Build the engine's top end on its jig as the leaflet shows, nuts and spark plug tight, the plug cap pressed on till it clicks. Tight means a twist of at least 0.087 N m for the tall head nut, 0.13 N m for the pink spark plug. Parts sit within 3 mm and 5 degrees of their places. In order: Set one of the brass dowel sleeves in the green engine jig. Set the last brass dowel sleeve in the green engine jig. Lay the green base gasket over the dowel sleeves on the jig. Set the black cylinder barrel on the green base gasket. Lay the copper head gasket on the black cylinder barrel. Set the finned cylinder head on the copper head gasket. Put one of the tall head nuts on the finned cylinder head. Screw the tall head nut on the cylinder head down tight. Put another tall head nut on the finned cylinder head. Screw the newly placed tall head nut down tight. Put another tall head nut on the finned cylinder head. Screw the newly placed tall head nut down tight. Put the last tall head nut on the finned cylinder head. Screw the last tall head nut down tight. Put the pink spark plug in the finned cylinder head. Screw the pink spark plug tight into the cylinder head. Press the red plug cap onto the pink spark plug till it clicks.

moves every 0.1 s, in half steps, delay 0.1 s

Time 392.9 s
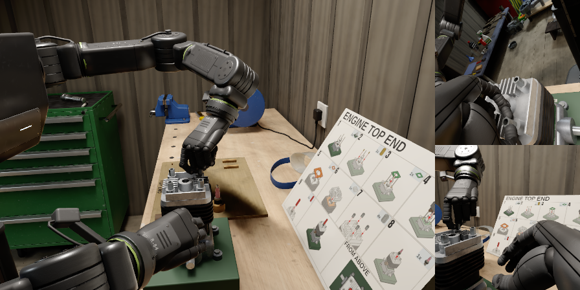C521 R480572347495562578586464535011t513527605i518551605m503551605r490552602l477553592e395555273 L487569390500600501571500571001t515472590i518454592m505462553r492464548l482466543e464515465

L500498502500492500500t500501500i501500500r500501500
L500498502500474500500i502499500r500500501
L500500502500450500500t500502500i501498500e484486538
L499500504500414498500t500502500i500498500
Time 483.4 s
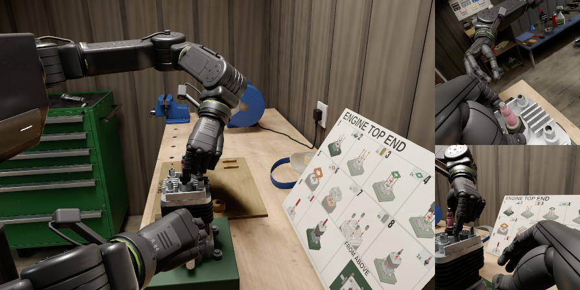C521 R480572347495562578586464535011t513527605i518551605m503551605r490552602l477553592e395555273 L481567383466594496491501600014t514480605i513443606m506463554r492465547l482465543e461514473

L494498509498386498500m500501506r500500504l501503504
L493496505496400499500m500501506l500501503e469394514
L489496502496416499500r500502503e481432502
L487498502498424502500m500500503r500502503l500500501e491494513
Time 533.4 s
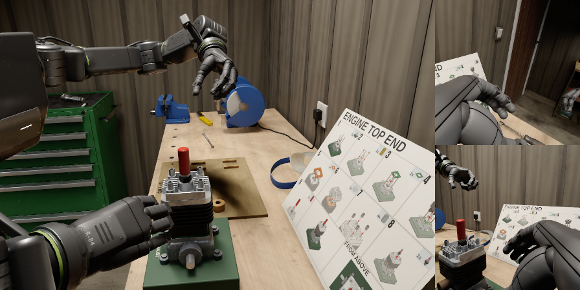C521 R469560334495563578586464535049t512508605i518570605m503571605r489571602l477573592e382543265 L491530400457564436418503557034t513484605i520438605m505437605r491466555l482467550e444522498

done
